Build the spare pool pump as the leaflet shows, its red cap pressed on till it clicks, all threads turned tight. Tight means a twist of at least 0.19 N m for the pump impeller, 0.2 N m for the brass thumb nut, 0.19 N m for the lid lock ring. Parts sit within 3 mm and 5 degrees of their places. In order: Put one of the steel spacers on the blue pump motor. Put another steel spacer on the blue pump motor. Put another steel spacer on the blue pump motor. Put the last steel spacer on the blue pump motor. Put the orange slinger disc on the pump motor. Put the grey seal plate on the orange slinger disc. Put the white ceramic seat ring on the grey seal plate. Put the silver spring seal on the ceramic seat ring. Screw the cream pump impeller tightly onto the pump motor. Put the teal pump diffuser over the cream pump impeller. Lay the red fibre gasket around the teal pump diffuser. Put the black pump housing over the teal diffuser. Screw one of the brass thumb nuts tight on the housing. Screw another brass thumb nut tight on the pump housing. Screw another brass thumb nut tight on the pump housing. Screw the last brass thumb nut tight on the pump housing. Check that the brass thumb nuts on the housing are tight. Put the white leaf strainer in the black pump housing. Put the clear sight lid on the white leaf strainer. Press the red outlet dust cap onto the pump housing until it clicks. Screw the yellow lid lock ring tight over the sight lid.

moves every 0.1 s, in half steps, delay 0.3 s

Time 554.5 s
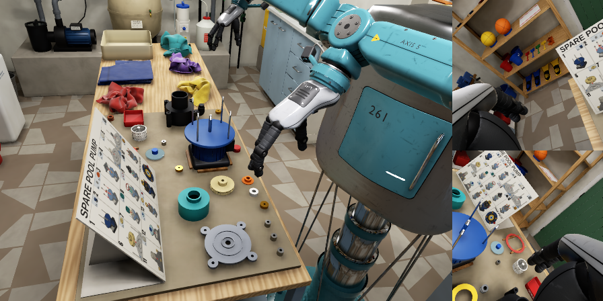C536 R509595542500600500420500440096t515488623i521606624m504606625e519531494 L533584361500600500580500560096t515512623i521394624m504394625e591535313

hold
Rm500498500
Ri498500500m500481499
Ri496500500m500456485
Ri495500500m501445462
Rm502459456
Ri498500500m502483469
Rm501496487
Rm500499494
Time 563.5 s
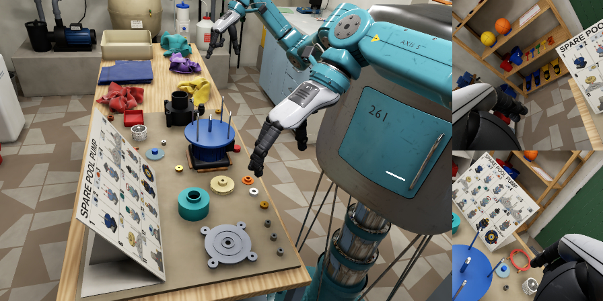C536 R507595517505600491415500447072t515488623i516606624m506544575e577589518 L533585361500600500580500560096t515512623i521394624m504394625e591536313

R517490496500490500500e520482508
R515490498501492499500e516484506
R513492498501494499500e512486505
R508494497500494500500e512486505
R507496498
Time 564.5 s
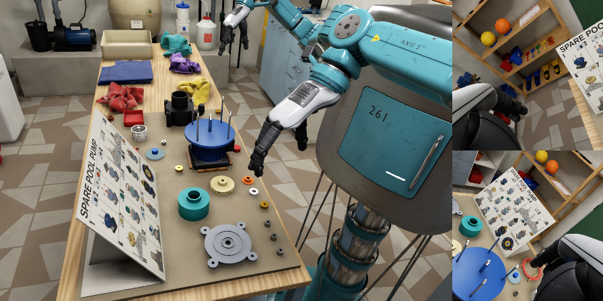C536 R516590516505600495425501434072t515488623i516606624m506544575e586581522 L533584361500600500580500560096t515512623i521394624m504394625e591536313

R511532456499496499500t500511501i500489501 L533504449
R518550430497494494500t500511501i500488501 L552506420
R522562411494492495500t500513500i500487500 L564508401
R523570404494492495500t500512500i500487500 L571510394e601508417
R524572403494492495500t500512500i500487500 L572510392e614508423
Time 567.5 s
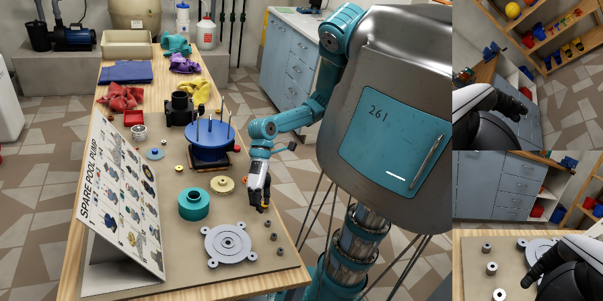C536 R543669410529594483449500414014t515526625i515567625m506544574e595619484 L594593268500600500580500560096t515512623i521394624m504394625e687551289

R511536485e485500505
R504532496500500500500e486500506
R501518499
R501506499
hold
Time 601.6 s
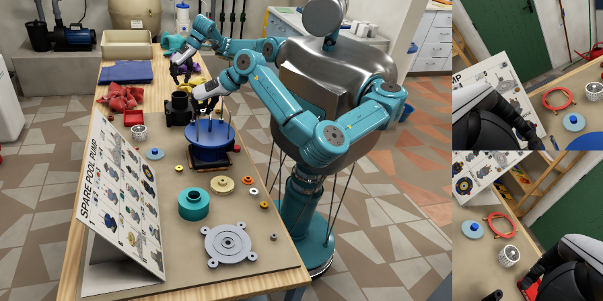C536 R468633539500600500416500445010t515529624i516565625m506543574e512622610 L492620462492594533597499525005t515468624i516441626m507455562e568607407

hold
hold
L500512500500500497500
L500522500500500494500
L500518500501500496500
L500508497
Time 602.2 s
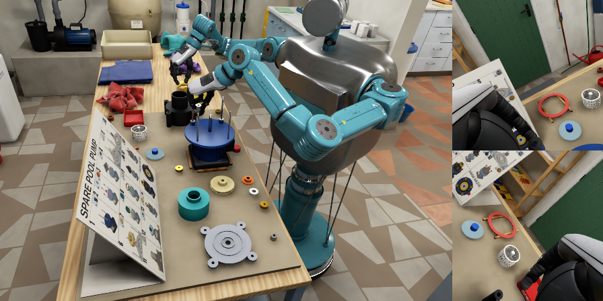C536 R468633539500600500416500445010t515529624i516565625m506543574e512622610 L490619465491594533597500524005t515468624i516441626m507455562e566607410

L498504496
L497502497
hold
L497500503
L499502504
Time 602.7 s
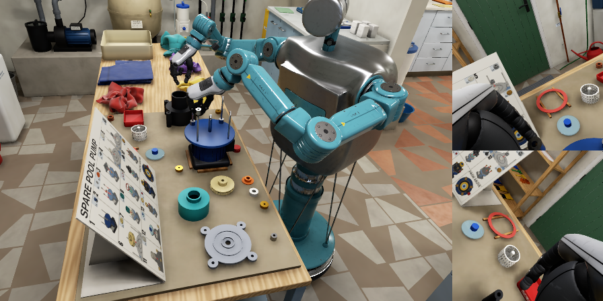C536 R468633539500600500416500445010t515529624i516565625m506543574e512622610 L490623465494594534597498524005t515468624i516441626m507455562e566608410

hold
L501504501t503489497i501510497
L501504499
L500504497
L501504499
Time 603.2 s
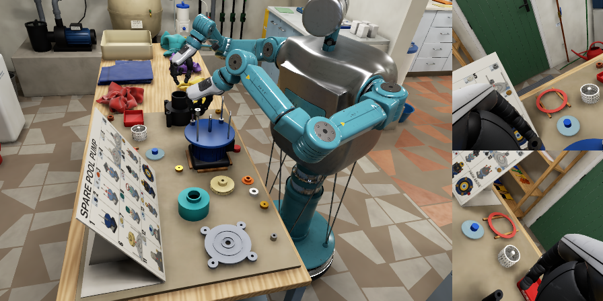C536 R468633539500600500416500445010t515529624i516565625m506543574e512622610 L489623465494594534597498524005t515468625i516441626m507455562e566608410

hold
hold
hold
L499524499
L499550499t501488496e508522494
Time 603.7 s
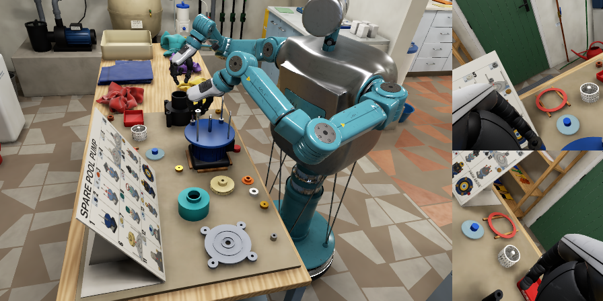C536 R468633539500600500416500445010t515529624i516565625m506543574e512622610 L490624465494594534597498524005t517468625i516441626m507455562e566609410

L500564500
L500566500
L500568500t500489497
L500566500
L500554500
L500540500
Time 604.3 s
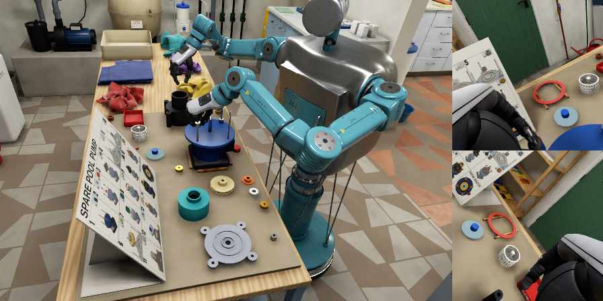C536 R468633539500600500416500445010t515529624i516565625m506543574e512622610 L489637465494594534597498524005t516468624i516441626m507455562e569616409

L500522500
hold
hold
Lt501492498i501508498
Lt500497499i500503499
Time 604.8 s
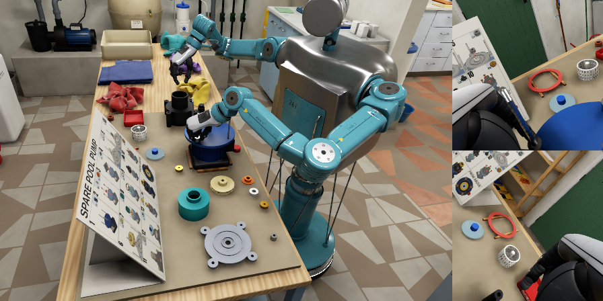C536 R468633539500600500416500445010t515529624i516565625m506543574e512622610 L489649465494594534597498524005t516468624i516441626m507455562e571623409

Lt500501500i500499500
Lt500501500i500499500
Lt500502500i500498500
Lt500502500i499498500
Lt500504500i499496500
Lt500502500i499496500m500500502
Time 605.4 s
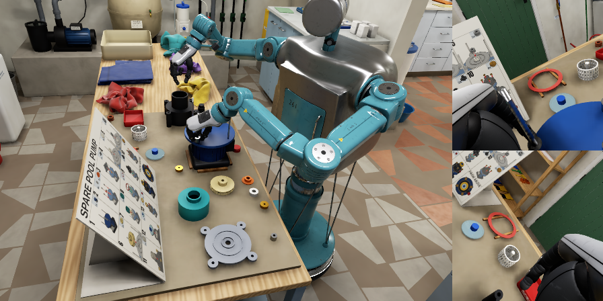C536 R468633539500600500416500445010t515529624i516565625m506543574e512622610 L489649465494594534597498524007t515470624i516439626m507455562e571623409

Lt500500499i500497499m500501505
Lt500499500i500499499m500503506
Lt500499500m500501507
hold
Lm500499504
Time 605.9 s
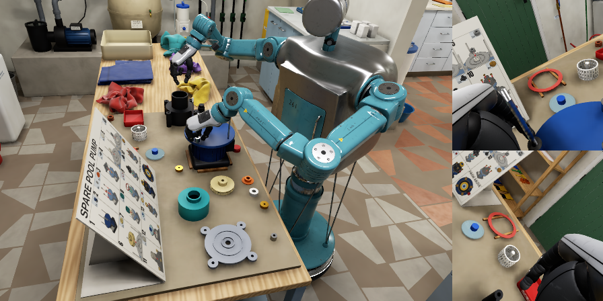C536 R468633539500600500416500445010t515529624i516565625m506543574e512622610 L489649465494594534597498524011t515472624i515435625m507457567e571623409

hold
Lm500500502
L500496497m499500502
L505480483
L513466463t500502500i500498500
L537478436
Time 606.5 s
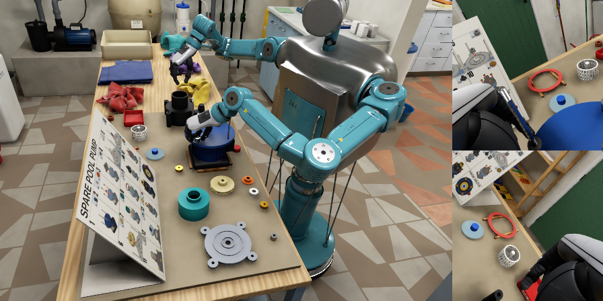C536 R468633539500600500416500445010t515529624i516565625m506543574e512622610 L489649465494594534597498524011t515471624i515435625m507457573e571623409

L559502416e572502433
L573520407t500501500
L578528406
L580532408
L581532406500502500500
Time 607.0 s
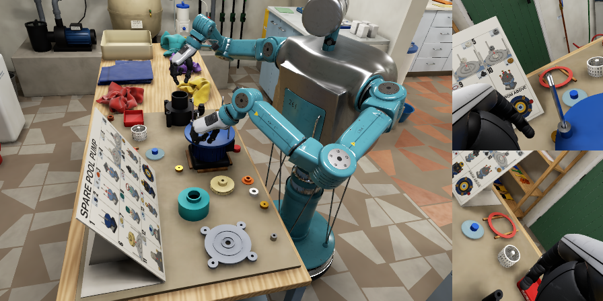C536 R468633539500600500417500445010t515529624i516565625m506543574e512622610 L497645452493594533597498524013t515473624i515433625m506457574e580622400

L581532406
L580532408500500500500e618488470
L578532406e615480478
L578532406500500500500e613476487
L580532408
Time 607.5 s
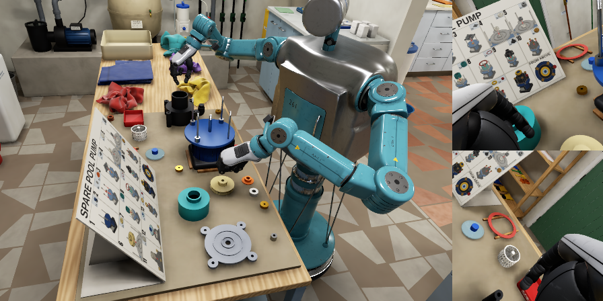C536 R468633539500600500417500445010t515529624i516565625m506543574e512622610 L521654425493594534597499524014t515473624i515433625m506457574e616624384

L580532408
L577532408500500500500
L572530414
L557524433
L541516453
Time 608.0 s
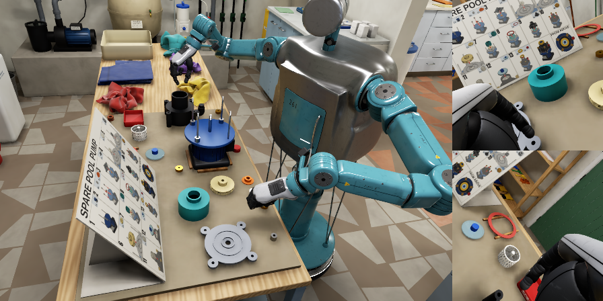C536 R468633539500600500417500445010t515529624i516565625m506543574e512622610 L540662402492594533597500524014t515473624i515433625m506457574e640618383

L520508475
hold
hold
hold
L493514513
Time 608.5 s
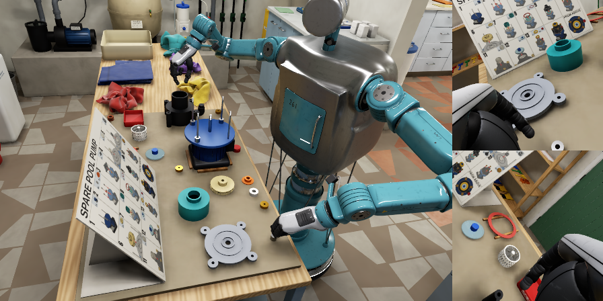C536 R468633539500600500416500445010t515529624i516565625m506543574e512622610 L553667386492594534597500524014t515473624i515433625m506457574e652613385

L487530523499500501500
L483538528
L485540525
L489538517
L496534507
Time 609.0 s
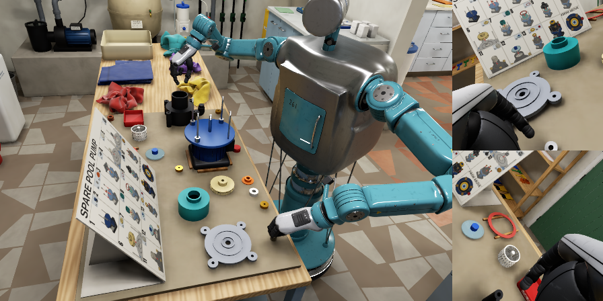C536 R468633539500600500416500445010t515529624i516565625m506543574e512622610 L551671389492594533597500524014t515473624i515433625m506457574e650614385

L499520501
hold
hold
Lt500497500i500502500
Lt500495500i500504500
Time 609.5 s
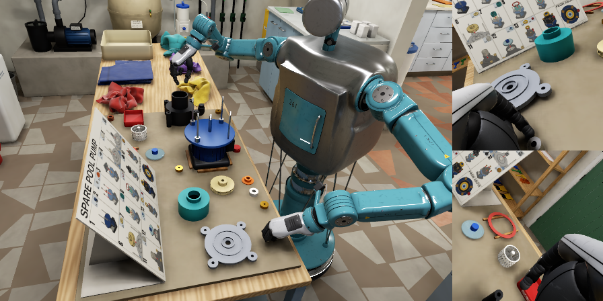C536 R468633539500600500416500445010t515529624i516565625m506543574e512622610 L550679392492594533597500524014t515473624i515433625m506457574e648619385

Li500504500
Lt500496500i500504500
Lt500496500i500505500
Lt500496500i500505500
Lt500499499i500502499
Lt501495498i501505498m500500499
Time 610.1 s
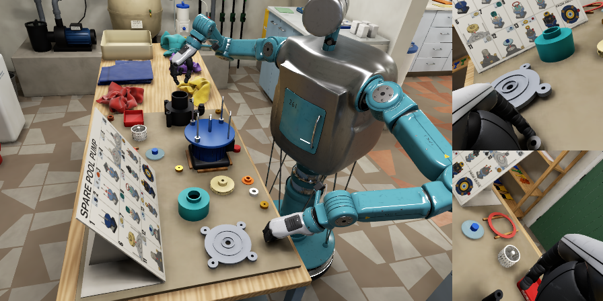C536 R468633539500600500416500445010t515529624i516565625m506543574e512622610 L550679392492594533597500524007t515469624i515437625m506457574e648619385

Lt501491497i502509497m500500497
Lt501489497
Li501509497m500500497
Lm500500497
Lm500500497
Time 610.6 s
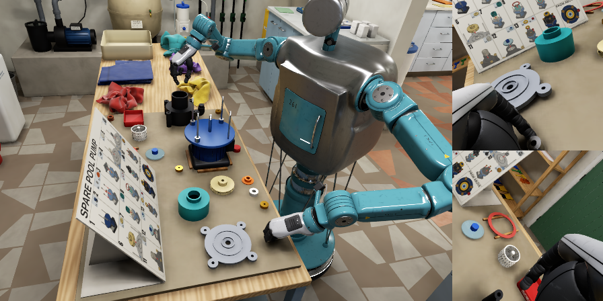C536 R468633539500600500416500445010t515529624i516565625m506543574e512622610 L550679392492594533597500524005t515467624i516439625m506456572e648619385

Lm500500497
hold
L500496500m500500497
L497474506
L493446513m500500497
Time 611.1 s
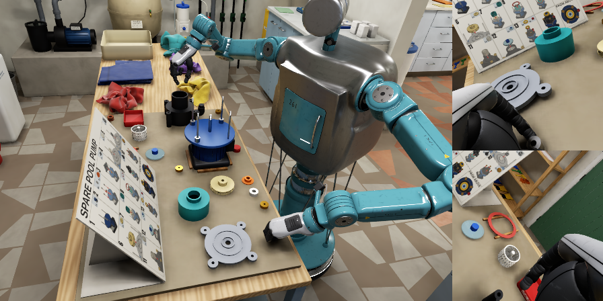C536 R468633539500600500416500445010t515529624i516565625m506543574e512622610 L550679392492594533597500524004t516467624i516440625m506456568e648619385

L483422536
L474408560m500499498
L469402572e467488489
L468402576e454490488
L464408584
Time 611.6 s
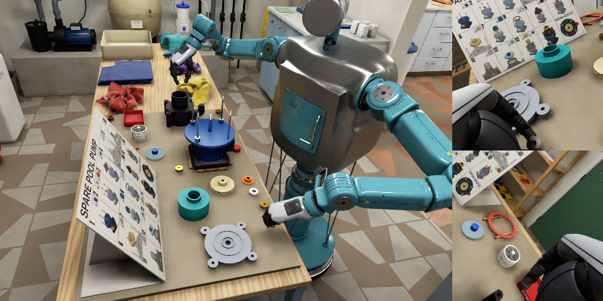C536 R468633539500600500416500445010t515529624i516565625m506543574e512622610 L547666398491594533597501524004t516467624i516440625m506456564e648617384

L463416591
L459428598
L456438604
L452446608
L452452611e369484521
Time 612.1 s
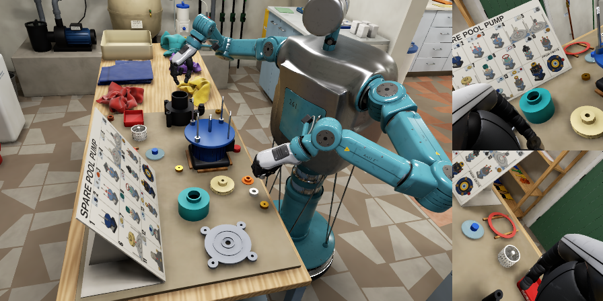C536 R468633539500600500416500445010t515529624i516565625m506543574e512622610 L536640423491594533597500524005t516467624i516440625m506455564e627616381

L451456612e368474534
L452456611e373470546
L453456609e382466557
L456460604
L467468583
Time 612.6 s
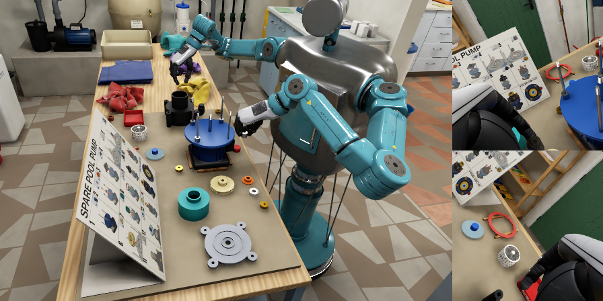C536 R468633539500600500416501445010t515529624i516565625m506543574e512622610 L525628450492594533597500524005t516467624i516440625m506455564e599613386

L477478558
L488488527
L496496510
L500500500
hold
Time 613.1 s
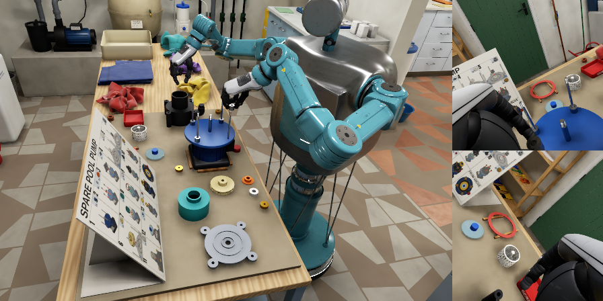C536 R468633539500600500416500445010t515529624i516565625m506543574e512622610 L515619472492594533597500524005t516467624i516440625m506455564e573604401

hold
hold
L500510503
L502520504
L501516501
L501508496
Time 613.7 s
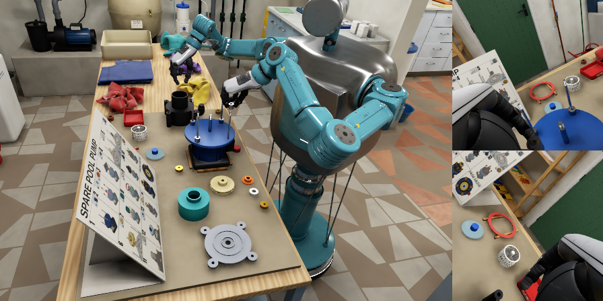C536 R468633539500600500416500445010t515529624i516565625m506543574e512622610 L515619472492594533597500524005t516467624i516440625m506455564e574604401

hold
L497502497
L496502499
L496502502
L500502503
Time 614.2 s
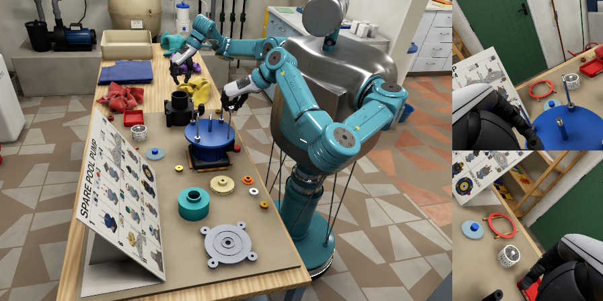C536 R468633539500600500416500445010t515529624i516565625m506543574e512622610 L516623472491594533597500524005t516467624i516440625m506455564e574606401

L502502504
L501504501
L501504499
L500504497
L500504500
